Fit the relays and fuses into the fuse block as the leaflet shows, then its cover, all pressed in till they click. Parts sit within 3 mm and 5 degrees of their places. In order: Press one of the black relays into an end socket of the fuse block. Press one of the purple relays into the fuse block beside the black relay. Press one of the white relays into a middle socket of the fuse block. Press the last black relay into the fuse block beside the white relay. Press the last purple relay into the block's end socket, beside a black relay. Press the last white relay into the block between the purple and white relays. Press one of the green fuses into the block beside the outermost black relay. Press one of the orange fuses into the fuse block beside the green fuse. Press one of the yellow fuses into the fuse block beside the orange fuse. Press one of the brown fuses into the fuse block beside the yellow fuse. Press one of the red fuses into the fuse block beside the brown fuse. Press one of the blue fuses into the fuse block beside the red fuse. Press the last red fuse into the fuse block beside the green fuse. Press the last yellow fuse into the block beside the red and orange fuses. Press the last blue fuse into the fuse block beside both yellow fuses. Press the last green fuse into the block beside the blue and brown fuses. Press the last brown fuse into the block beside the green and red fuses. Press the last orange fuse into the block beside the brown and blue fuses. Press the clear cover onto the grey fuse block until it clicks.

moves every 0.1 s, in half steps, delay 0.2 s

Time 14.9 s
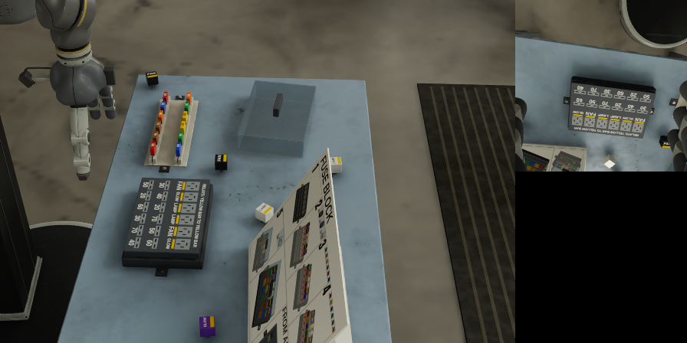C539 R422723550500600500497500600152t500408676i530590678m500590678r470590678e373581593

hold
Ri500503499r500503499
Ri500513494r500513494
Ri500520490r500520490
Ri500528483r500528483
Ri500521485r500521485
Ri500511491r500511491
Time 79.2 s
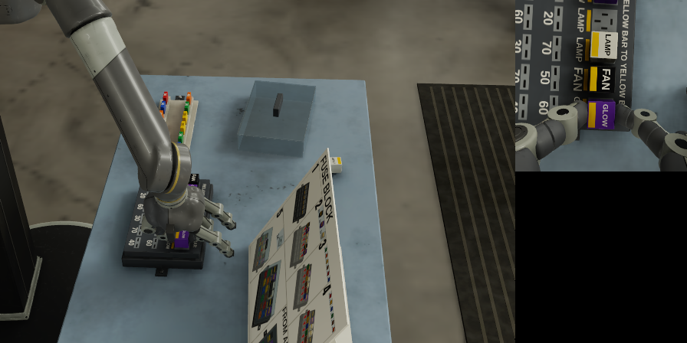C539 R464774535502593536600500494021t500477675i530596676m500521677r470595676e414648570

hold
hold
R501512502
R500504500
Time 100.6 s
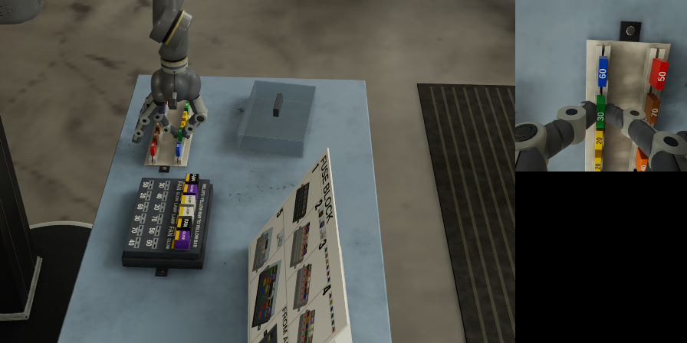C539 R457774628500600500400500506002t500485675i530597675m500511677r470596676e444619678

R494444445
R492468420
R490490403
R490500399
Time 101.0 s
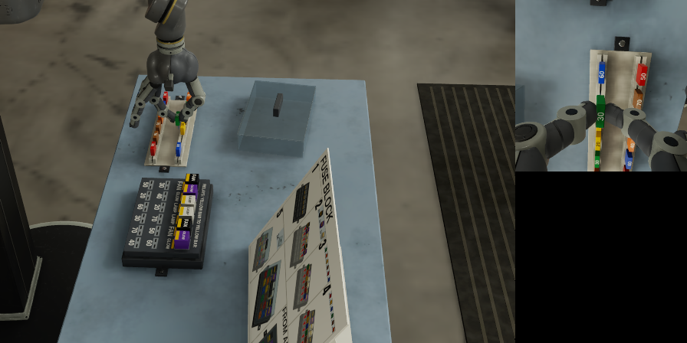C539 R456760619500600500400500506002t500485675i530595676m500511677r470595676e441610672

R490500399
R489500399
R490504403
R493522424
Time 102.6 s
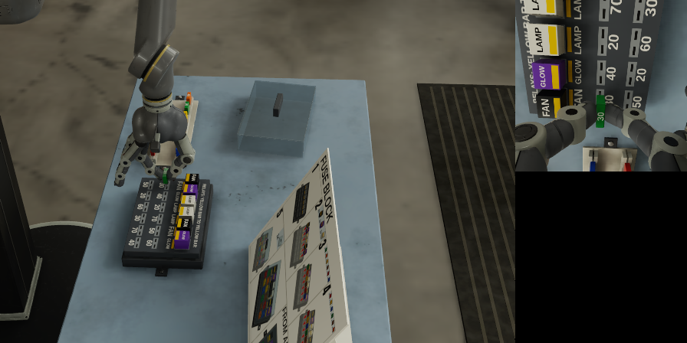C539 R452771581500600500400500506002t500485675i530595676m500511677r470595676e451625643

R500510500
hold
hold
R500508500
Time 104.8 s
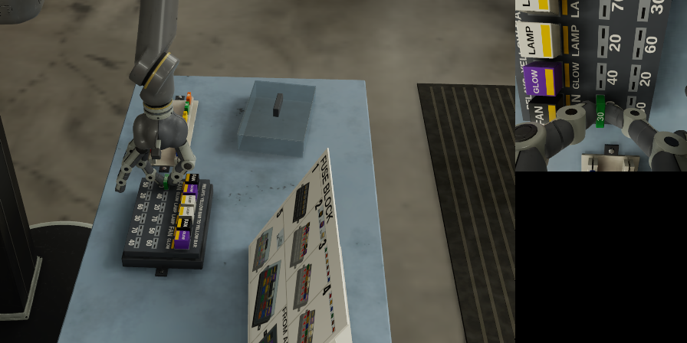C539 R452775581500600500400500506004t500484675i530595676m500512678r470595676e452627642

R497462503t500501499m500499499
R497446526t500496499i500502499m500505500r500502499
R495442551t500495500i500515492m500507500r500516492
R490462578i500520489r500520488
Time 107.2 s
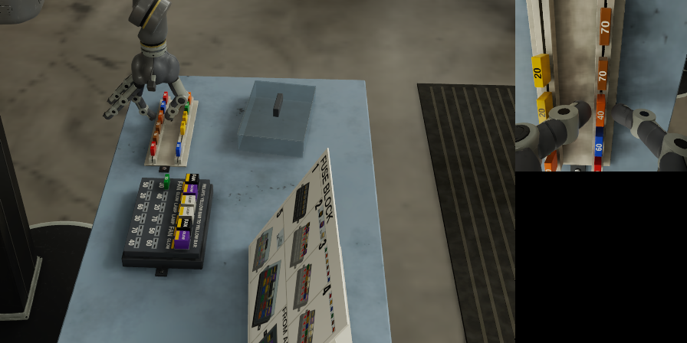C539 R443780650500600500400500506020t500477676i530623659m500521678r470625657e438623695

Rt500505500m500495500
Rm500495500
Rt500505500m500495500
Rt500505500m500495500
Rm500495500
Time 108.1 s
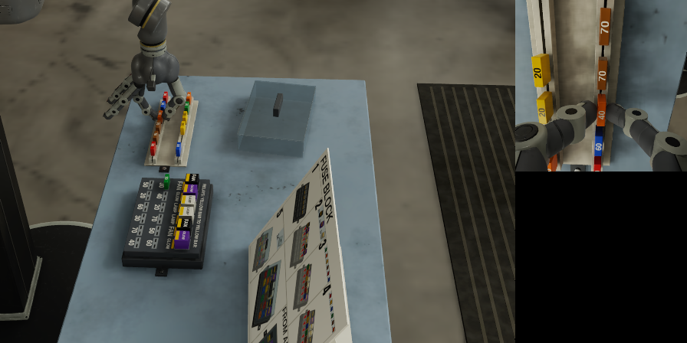C539 R443780650500600500400500506006t500484676i530622660m500514679r470624657e438623695

Ri500492506r500492506
Rt500521490i500492506r500492506
Ri500494504r500492506
Ri500498501r500492505
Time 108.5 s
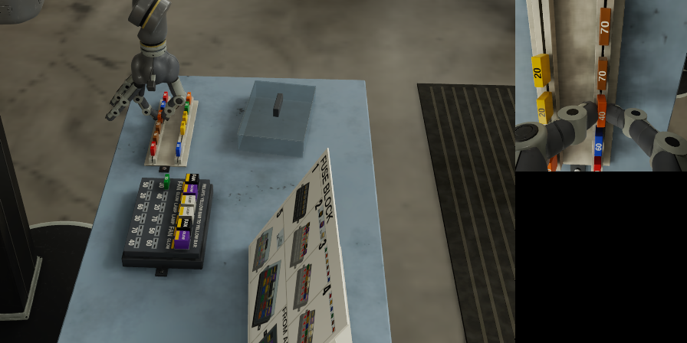C539 R443780650500600500400500506002t500487674i530613667m500512677r470615664e438623695

Rr500492505
Ri500503498r500492505
R499498498r500492505
R499484498
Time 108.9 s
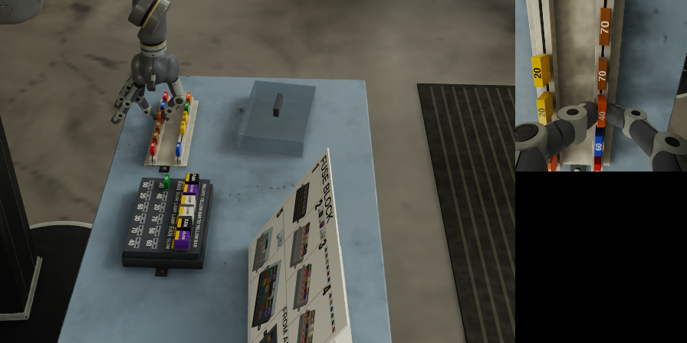C539 R443780650500600500400500506002t500487675i530604673m500512677r470606671e438623695

R500464500
R502444499
R501430493
R503430472
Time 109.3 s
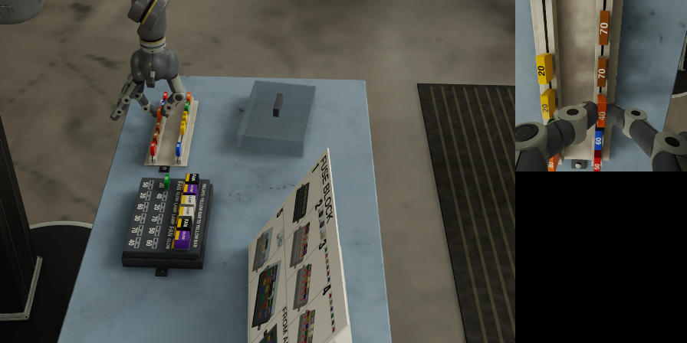C539 R443775650500600500400500506002t500487675i530605672m500512677r470599675e435615693

R506442446
R510466422
R510488407
R512500402
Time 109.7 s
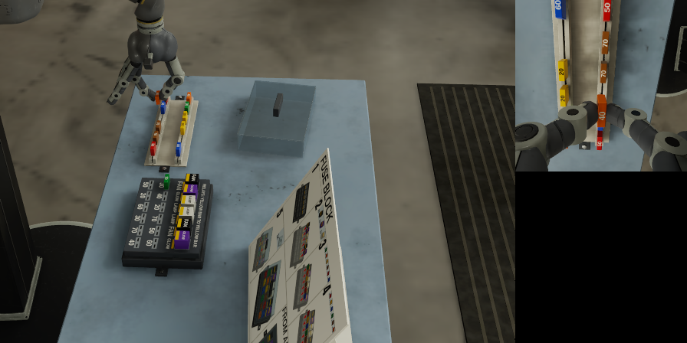C539 R444761642500600500400500506002t500487675i530606672m500512677r470599675e433603683

R512500402
R510500403
R510500403
R512500402
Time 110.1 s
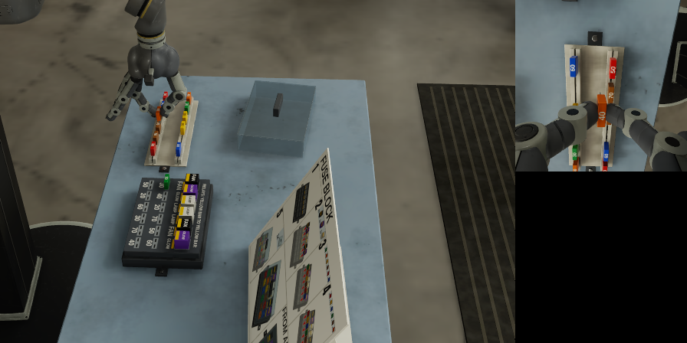C539 R446760620500600500400500506002t500487675i530606672m500512677r470599675e440606668

R512500402
R510500403
R510500403
R512500402
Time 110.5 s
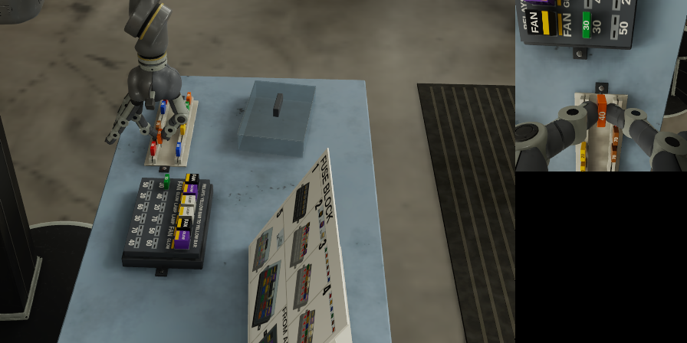C539 R449760598500600501400500506002t500487675i530606672m500512677r470599675e445611653

R511504409
R508522428
R505540449
R503544474497500499500
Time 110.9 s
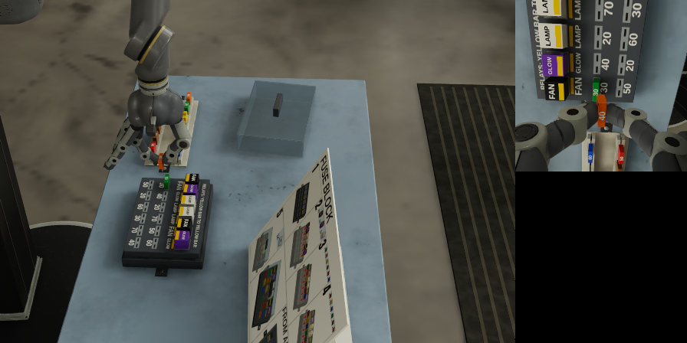C539 R451761577500600501400500506002t500487675i530606672m500512677r470599675e448619640

R502536495
R499520503
R501506502
hold
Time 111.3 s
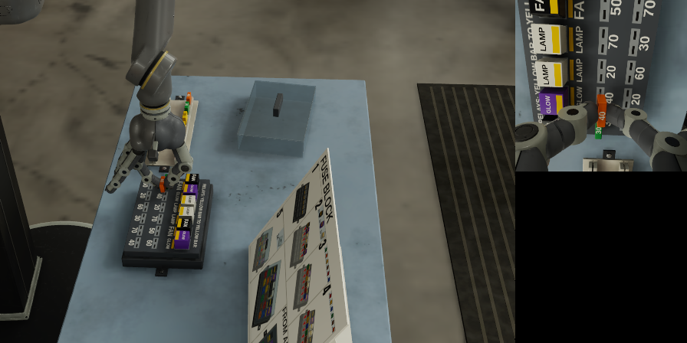C539 R452770573500600500400500506002t500487675i530606672m500512677r470599675e450625636

R500500500
hold
R500502500
R500504500
R500506500
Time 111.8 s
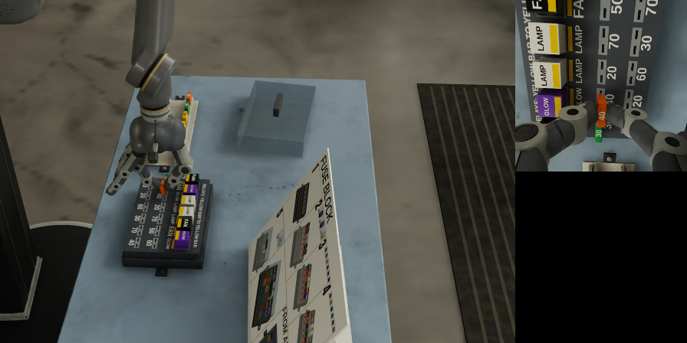C539 R452770573500600500400500506002t500487675i530606672m500512677r470599675e450625636

R498508501
R498510501
R500510500
hold
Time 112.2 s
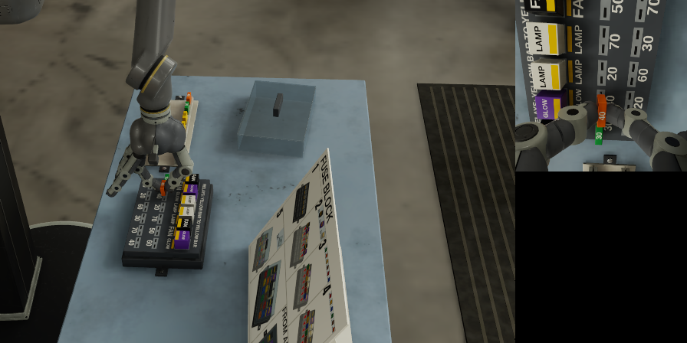C539 R451772573500600500400500506002t500487675i530606672m500512677r470599675e451626635

hold
hold
R500508500
R500514500
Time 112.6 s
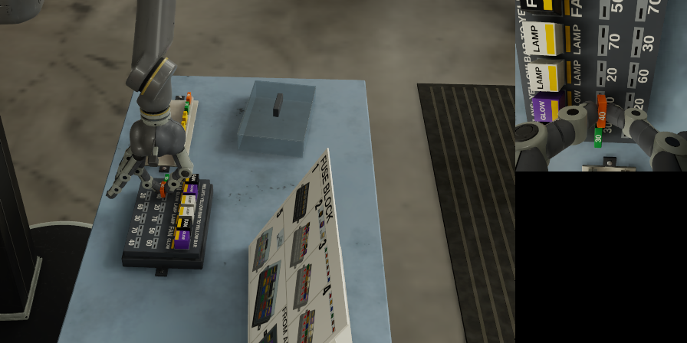C539 R451773573500600500400500506002t500487675i530606672m500512677r470599675e451627635

R500518500
R500522500
R500526500
R498528501
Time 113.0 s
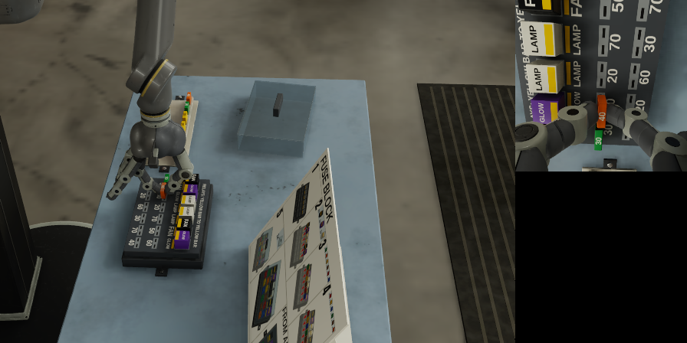C539 R452774573500600499400500506002t500487674i530606672m500512677r470599675e451628634

R498522501
R498518501
R498510501
R498504501
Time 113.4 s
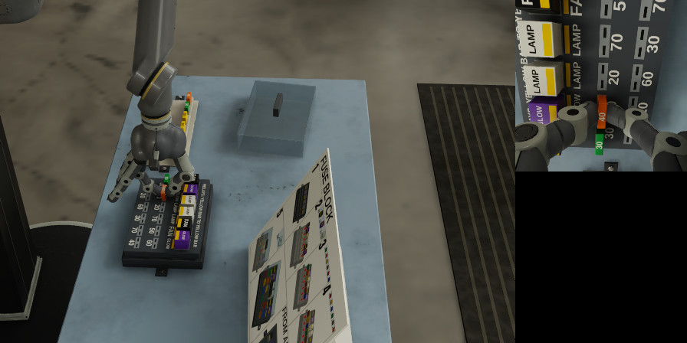C539 R452775573500600499400500506002t500487674i530606672m500512676r470599675e451629634

R498500501
R498496501
hold
hold
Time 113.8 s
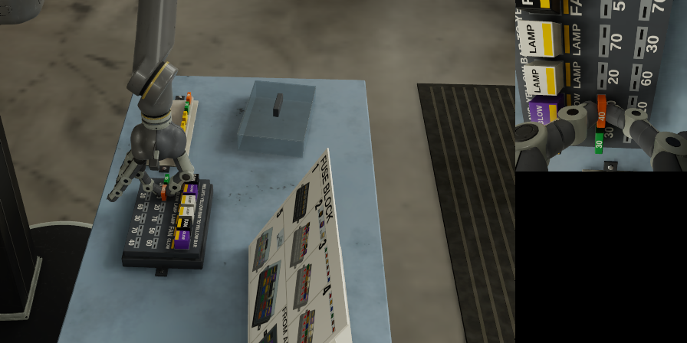C539 R452775573500600500400500506002t500486675i530606672m500512677r470599675e451628634

R497500499t500516493i500501499m500474488
R497502499t500506498i500501500m500491497
R496502500t500499500i500501500m500501500
R496500500t500498500m500502500
R496484500
R497464503t500501499m500500499
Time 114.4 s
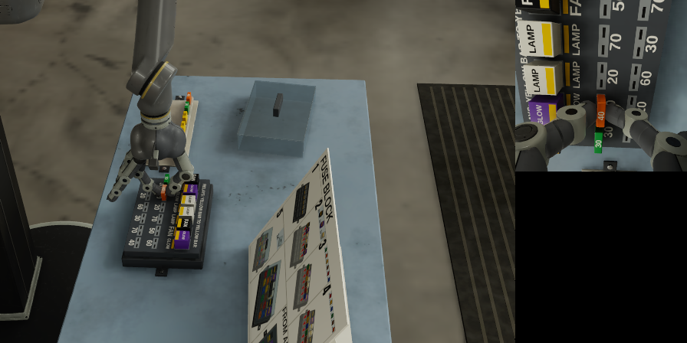C539 R451775573500600500400500506006t500484675i530606671m500513677r470599675e451628634

R501446522t500497499i500502499m500504500r500502499
R505440544t500495500i500508494m500506501r500513492
R507460572t500494501i500510493m500506501r500519488
R508486593i500515489r500518487e492476577
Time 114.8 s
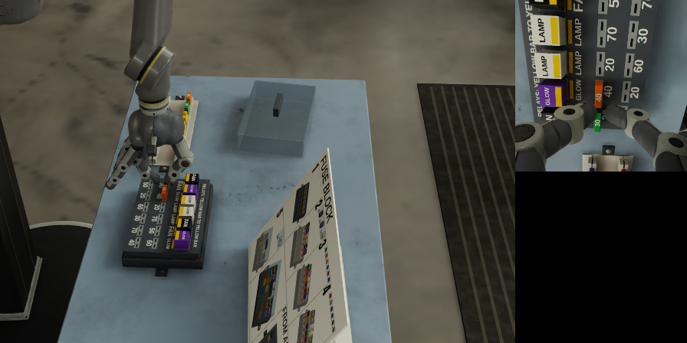C539 R452764577500600499400500506012t500481675i530607671m500517677r470602673e448619641

R510498603m500502500r500511491
R511500605r500505496
R509500604t500499500i500505496m500501500r500510492
R510500603i500505496r500509492
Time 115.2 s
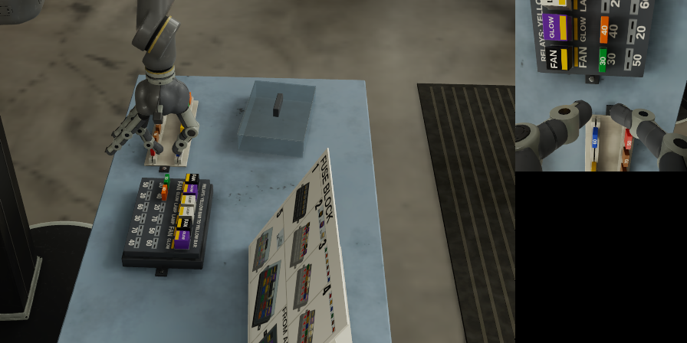C539 R454762599500600499400500506019t500478676i530619662m500520678r470617664e446614658

R510502603i500504496r500504496
R509504604r500501499
R510506601i500503497
R507512591
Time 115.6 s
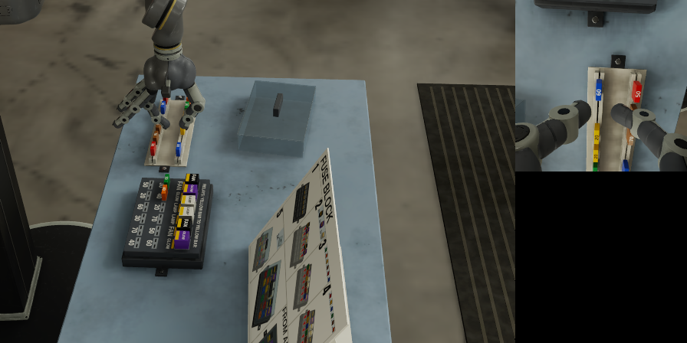C539 R456762622500600499400500506020t500477676i530621660m500521678r470624657e441611675

R506530565
R504548538
R503556516i500504496
R500552504
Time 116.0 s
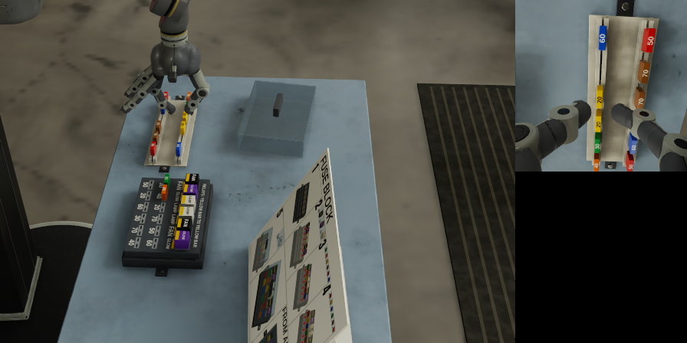C539 R457769638500600499400500506020t500477676i530622659m500521678r470625657e439615685

R500546500502500499500
R499538498
R499520498
R500506500
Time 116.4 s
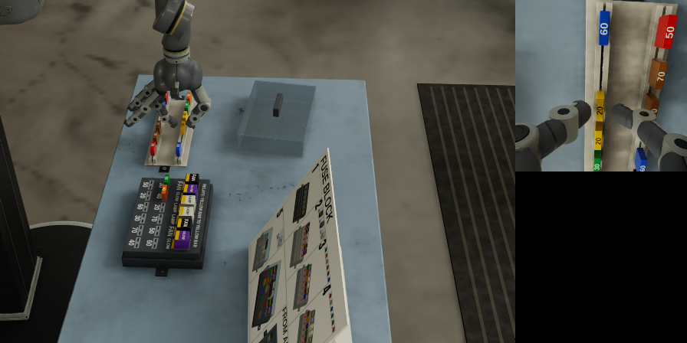C539 R457780638500600500400500506020t500477676i530622659m500521678r470625657e444624684

hold
hold
Rt500504500i500503497m500496500
Rt500505500
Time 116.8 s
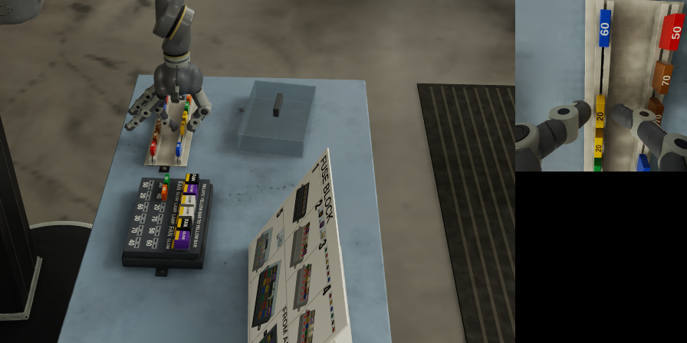C539 R457780638500600500400500506020t500477676i530622659m500521678r470625657e444624684

Rm500496500
Rt500505500i500503497m500495500
Rt500505500
Rm500495500
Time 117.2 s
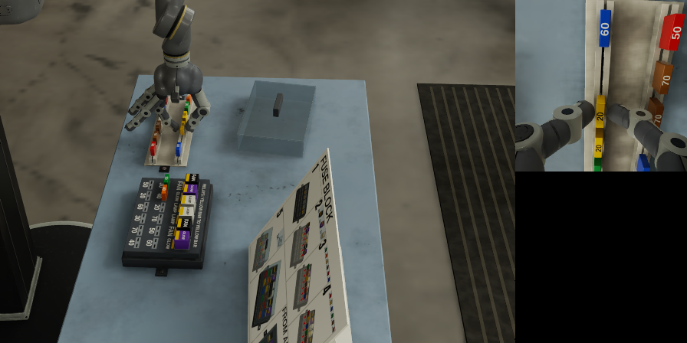C539 R457780638500600500400500506011t500482676i530621660m500516678r470625657e444624684

Rt500505500m500495500
Rt500504498i500503497m500493497r500499501
Rt500512494i500500499m500480490r500494505
Rt500520489i500497503m500469482r500493506
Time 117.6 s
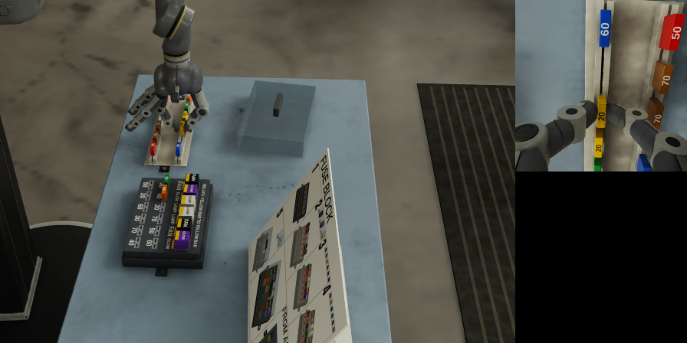C539 R457780638500600500400500506005t500485676i530620661m500514679r470624657e444624684

Rt500521489i500494504m500467481r500492506
Rt500521489i500494504r500492506
Rt500521490i500493505r500492506
Ri500492505r500492505
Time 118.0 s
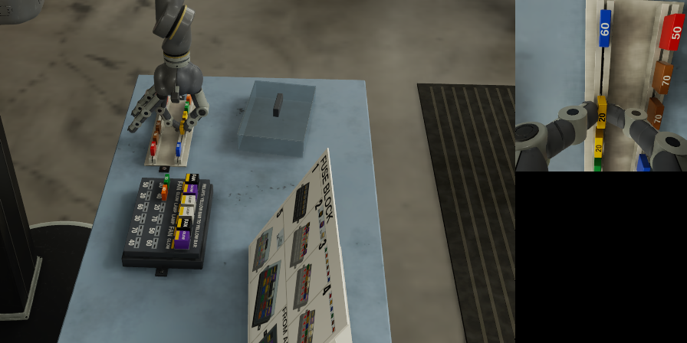C539 R457780638500600500400500506002t500487675i530613666m500512677r470615664e444624684

Ri500492505r500492505
Ri500493504m500467481r500492505
R500496500i500493504r500492505
R500480500r500492505
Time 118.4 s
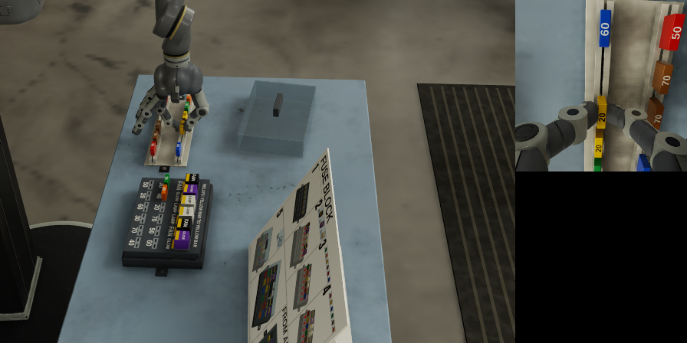C539 R457780638500600500400500506002t500487675i530604672m500512677r470606671e444624684

R499460498
R498438496
R499424489i500498501r500499500
R498430463
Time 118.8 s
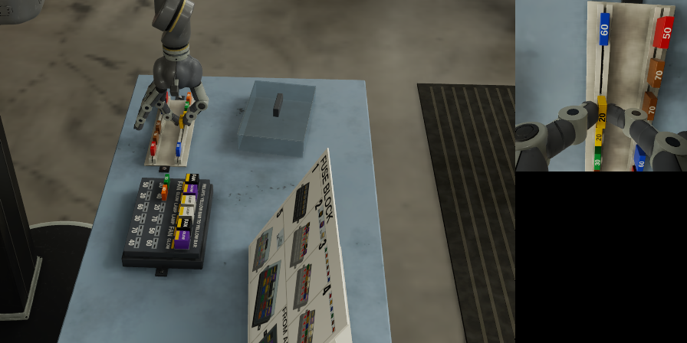C539 R457772638500600500400500506002t500487675i530600675m500512677r470598675e441616684

R493448433
R493474409i500499500r500498501
R493492395
R492500393i500498500r500497501
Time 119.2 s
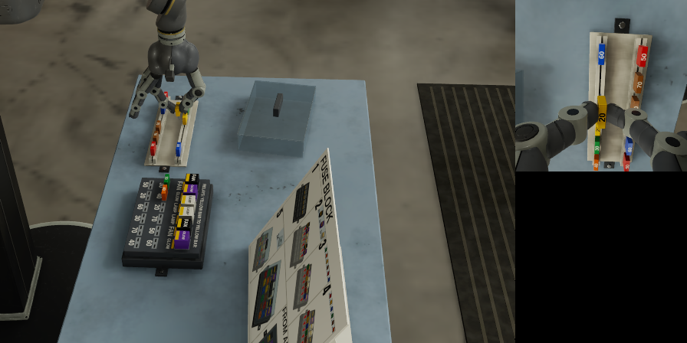C539 R456760625500600500400500506002t500487675i530598675m500512677r470597675e439608675

R490500394i500497501
R490500394
R491500394
R491500394
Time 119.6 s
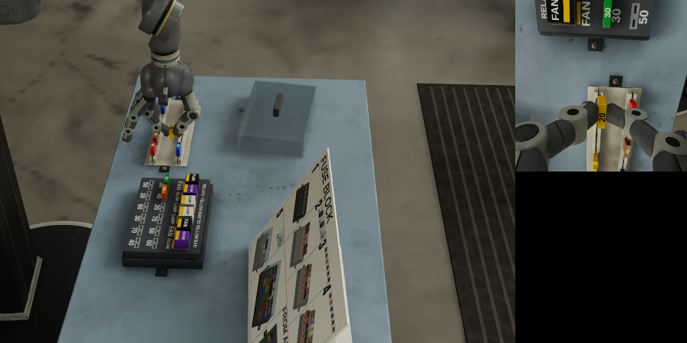C539 R454760601500600500400500506002t500487675i530595676m500512677r470594676e444611658

R491500396
R491500396
R492502398
R493520415
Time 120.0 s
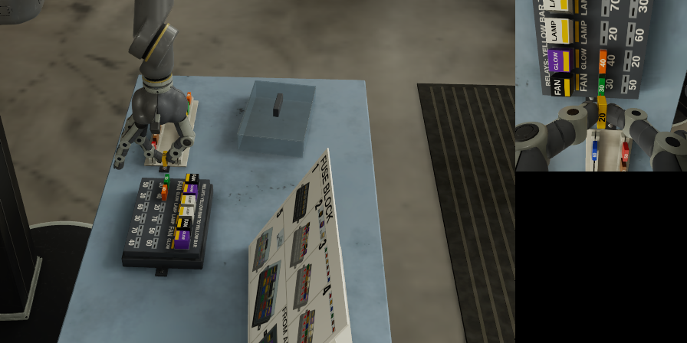C539 R452760577500600500400500506002t500487675i530595676m500512677r470594676e447616641

R494538439
R498544468
R499540489
R500524500
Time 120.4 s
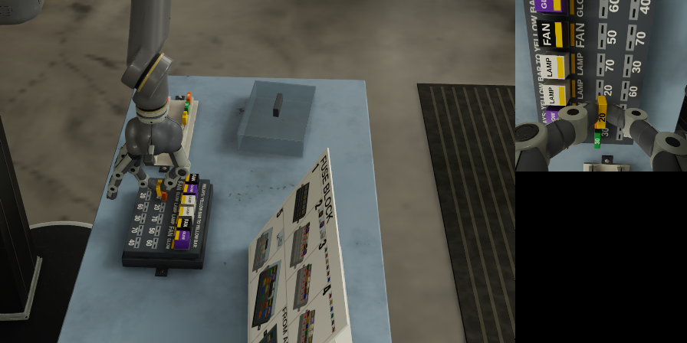C539 R451767563500600501400500506002t500487675i530595676m500512677r470594676e449625629

hold
hold
hold
R501502502
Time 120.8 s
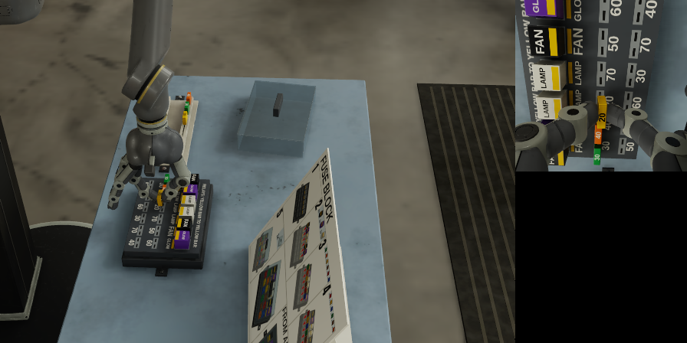C539 R451770563500600500400500506002t500487675i530595676m500512677r470594676e449627628

R499504503
R499506503
R500506500
R500508500
R500510500
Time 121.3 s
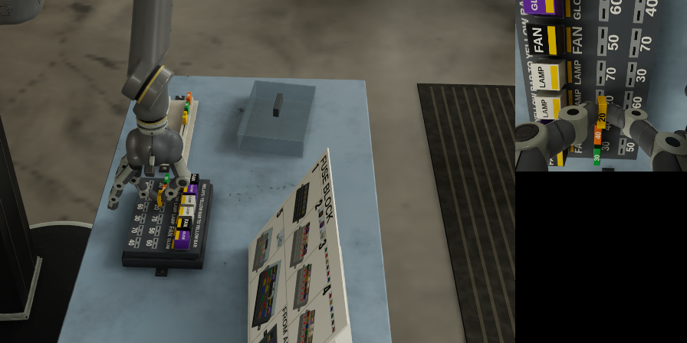C539 R451771563500600500400500506002t500487675i530595676m500512677r470594676e450628628

hold
hold
R500508500
R500514500e505514502
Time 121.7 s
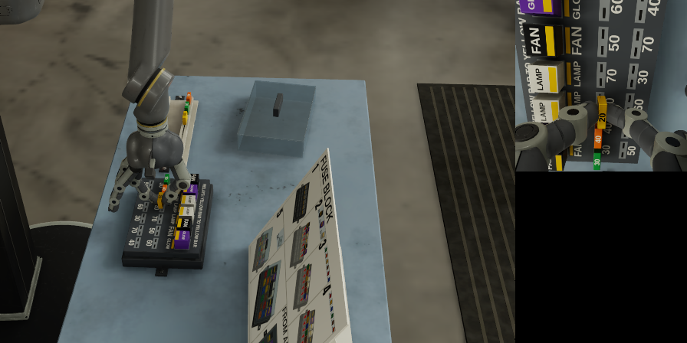C539 R451773563500600500400500506002t500487675i530595676m500512677r470594676e450628628

R500518500
R500520500
R498526501
R498528501
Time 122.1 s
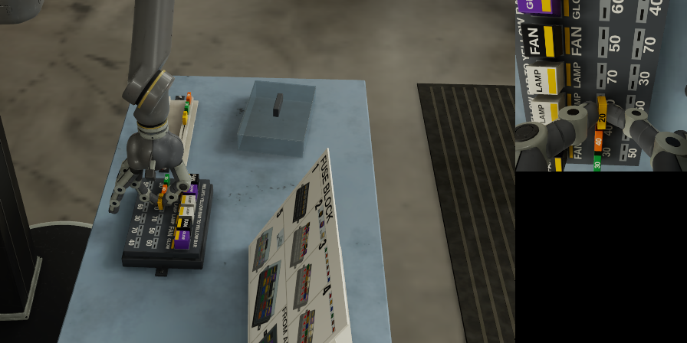C539 R451774563500600500400500506002t500487674i530595676m500512677r470594676e450630628

hold
hold
R496510502
R496502502
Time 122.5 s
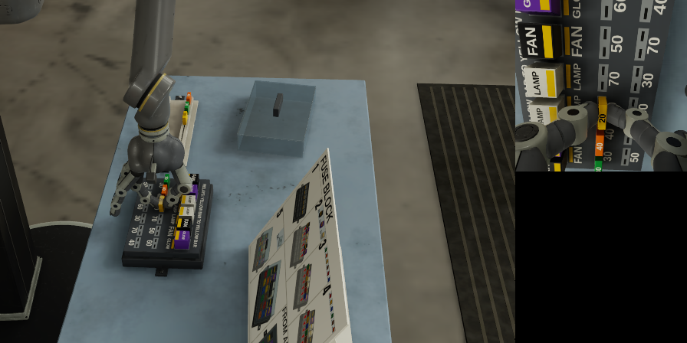C539 R451775563500600500400500506002t500487674i530595676m500512676r470594676e451631627

R496498502
R498494501
hold
hold
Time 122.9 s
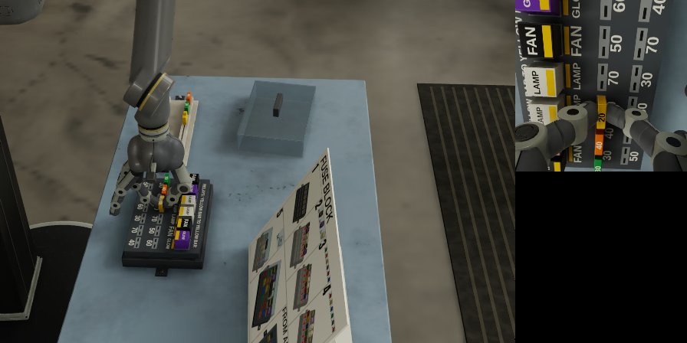C539 R451775563500600500400500506002t500487675i530595676m500512677r470594676e450631628

R496498500t500516493m500475488
R496500500t500506498m500491497
R496500500t500499500m500501500
R496498500t500498500m500502500
R496484500
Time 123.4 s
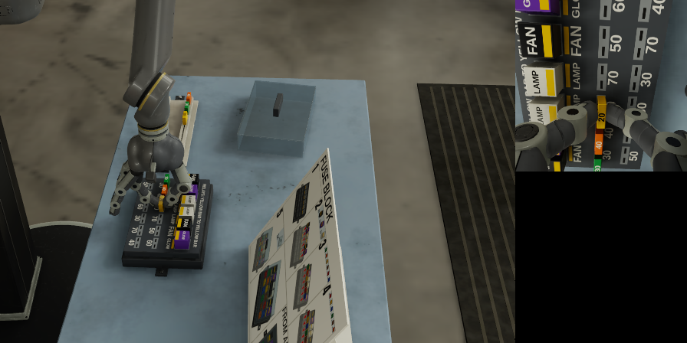C539 R451775563500600500400500506004t500486675i530595676m500513677r470594676e450631627

R497464503t500502499m500500499
R497444521t500497499i500502499m500504500r500502499
R492440545t500494500i500515492m500506501r500515492
R489460571i500520489m500506501r500520489
